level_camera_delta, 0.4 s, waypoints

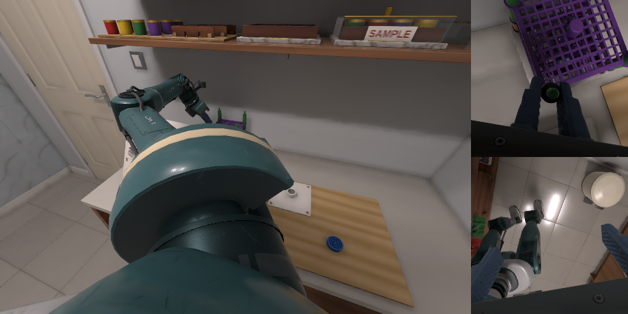R 317 112 -326, 0 100 0, 22 0 -98, 110. L -127 376 750, 39 86 32, 65 -1 -76, 18. Base. Head 77 38. Camera 590, 0 62 79, 100 0 0

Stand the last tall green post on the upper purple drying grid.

R500500500 L500518500500500500482 B499500500 E500500
